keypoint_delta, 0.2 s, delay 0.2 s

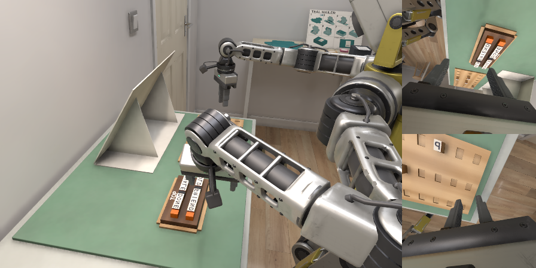R 104 473 1097, 0 100 0, -33 0 94, 29. L 39 417 523, 9 87 49, -98 0 18, 80. Base. Camera 570, 2 49 87, 100 -3 0

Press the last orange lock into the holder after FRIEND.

done
